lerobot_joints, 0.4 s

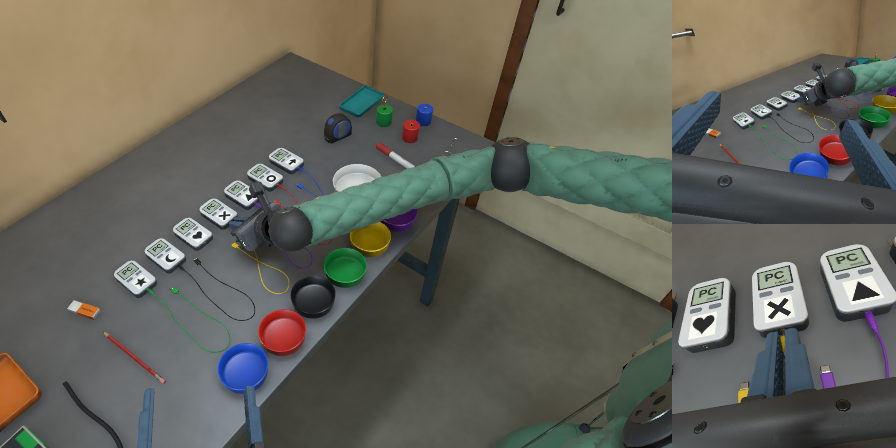R joints 70 -5 -83 71 14 -69 -106, 919 358 18, 83 16 -53, 20 -98 0, 5. L joints 14 25 61 126 90 -95 134, 498 634 264, 88 -47 -7, -47 -82 -34, 110. Torso joints 562. Camera 207 656 869, 50 -42 -76, -64 -77 -1
{"right_j1.pos": 70.5, "right_j2.pos": -5.5, "right_j3.pos": -83.2, "right_j4.pos": 70.9, "right_j5.pos": 13.9, "right_j6.pos": -68.6, "right_j7.pos": -106.0, "right_grip.pos": 4, "left_j1.pos": 14.3, "left_j2.pos": 24.6, "left_j3.pos": 61.1, "left_j4.pos": 126.0, "left_j5.pos": 89.7, "left_j6.pos": -95.5, "left_j7.pos": 133.6, "left_grip.pos": 100, "t1.pos": 561.5}

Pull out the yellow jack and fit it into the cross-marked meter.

{"right_j1.pos": 70.7, "right_j2.pos": -6.1, "right_j3.pos": -83.1, "right_j4.pos": 68.8, "right_j5.pos": 14.0, "right_j6.pos": -67.1, "right_j7.pos": -106.4, "right_grip.pos": 0, "left_j1.pos": 14.3, "left_j2.pos": 24.5, "left_j3.pos": 61.0, "left_j4.pos": 125.9, "left_j5.pos": 89.6, "left_j6.pos": -95.4, "left_j7.pos": 133.6, "left_grip.pos": 100, "t1.pos": 561.6}
